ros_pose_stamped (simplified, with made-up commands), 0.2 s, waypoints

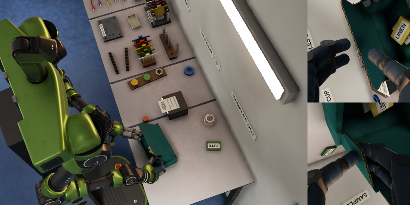R 337 -196 981, 71 44 -56, -27 89 36, 0, tips 0 -8 144, 12 6 146, -12 10 146. L 277 -73 1097, 69 -49 -53, -33 43 -84, 24, tips 0 21 145, 12 -19 147, -12 -20 147. Base. Camera 113 -737 2707, 18 43 -88, 88 -46 -5
right_pose: {position: {x: 0.3374, y: -0.1962, z: 0.9814}, orientation: {x: -0.045, y: 0.881, z: 0.226, w: 0.413}}
right_gripper: {position: 0.0000}
right_thumb: {thumb_x: 0.0000, thumb_y: -0.0076, thumb_z: 0.1438}
right_index: {index_x: 0.0115, index_y: 0.0058, index_z: 0.1459}
right_middle: {middle_x: -0.0115, middle_y: 0.0097, middle_z: 0.1465}
left_pose: {position: {x: 0.2773, y: -0.0728, z: 1.0973}, orientation: {x: -0.338, y: 0.806, z: -0.412, w: 0.256}}
left_gripper: {position: 0.0237}
left_thumb: {thumb_x: 0.0000, thumb_y: 0.0212, thumb_z: 0.1454}
left_index: {index_x: 0.0115, index_y: -0.0194, index_z: 0.1465}
left_middle: {middle_x: -0.0115, middle_y: -0.0198, middle_z: 0.1467}
base: {forward: 0.0000, left: 0.0000, turn_left: 0.000}

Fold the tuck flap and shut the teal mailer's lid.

right_pose: {position: {x: 0.3376, y: -0.1962, z: 0.9803}, orientation: {x: -0.046, y: 0.881, z: 0.226, w: 0.412}}
right_thumb: {thumb_x: 0.0000, thumb_y: 0.0013, thumb_z: 0.1405}
right_index: {index_x: 0.0115, index_y: -0.0067, index_z: 0.1394}
right_middle: {middle_x: -0.0115, middle_y: -0.0017, middle_z: 0.1416}
left_pose: {position: {x: 0.2884, y: -0.1005, z: 1.1072}, orientation: {x: -0.459, y: 0.743, z: -0.448, w: 0.191}}
left_gripper: {position: 0.0241}
left_thumb: {thumb_x: 0.0000, thumb_y: 0.0218, thumb_z: 0.1451}
left_index: {index_x: 0.0115, index_y: -0.0194, index_z: 0.1457}
left_middle: {middle_x: -0.0115, middle_y: -0.0197, middle_z: 0.1470}
base: {forward: 0.0001, left: 0.0000, turn_left: 0.000}
